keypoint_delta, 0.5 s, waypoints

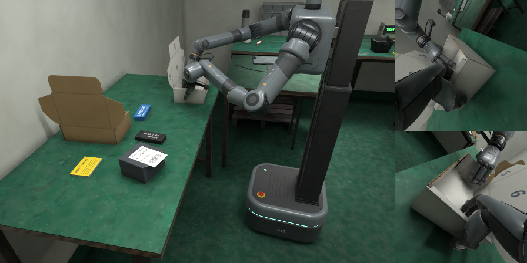R -56 639 1539, -22 97 11, -27 4 -96, 59, tips 16 7 123, 27 82 124, 6 83 125, -15 78 121. L -74 625 1328, -40 91 11, -18 4 -98, 13, tips 15 -33 122, 25 -63 124, 6 -63 124, -14 -61 121. Base. Camera 662, -1 54 84, 100 2 0

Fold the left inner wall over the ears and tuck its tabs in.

R500510499500500498502501507t500501500i500500500m500500500r500500500 L496502495505501518500501492t506471488i498521492m500509496r500507497 B500500500
